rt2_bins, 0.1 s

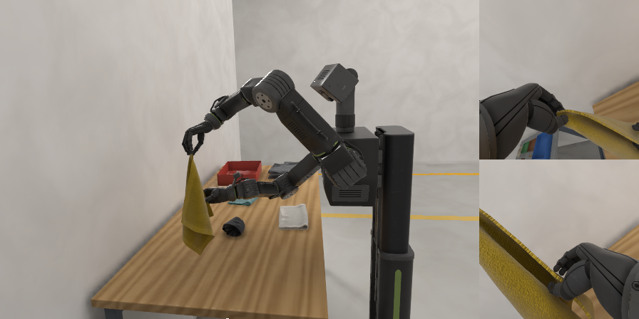R 579 60 250, 54 83 -14, 84 -54 0, 20, tips 13 23 104, 17 55 105, 3 57 105, -10 54 102, -23 56 92. L 577 94 440, 13 34 -93, -91 -33 -25, 0, tips 15 -36 103, 17 -50 106, 3 -47 104, -10 -43 102, -23 -44 92. Base. Camera 182 1235 676, 19 -96 -22, -98 -18 -6

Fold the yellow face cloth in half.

0 127 127 124 128 128 128 234 128 128 128 128 128 128 128 127 128 128 127 128 128 127 128 128 128 128 128 128 128 255 128 128 128 128 128 128 128 128 128 128 128 128 128 128 128 128 128 128
